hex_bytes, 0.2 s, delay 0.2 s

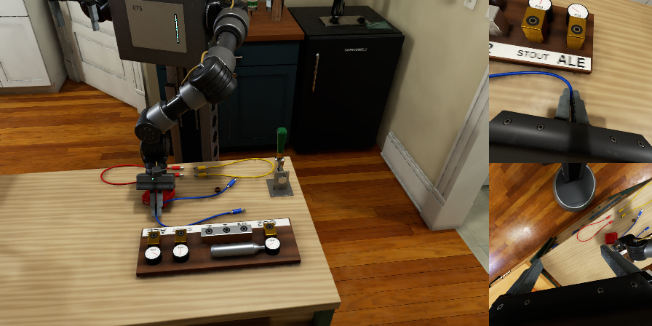R -494 385 1141, 0 100 0, 96 0 -27, 110. L -259 850 814, 1 81 -58, -100 0 -2, 6. Camera 879, 1 62 78, 100 -1 0

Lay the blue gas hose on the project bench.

800800800800800800000800801800800800800F16
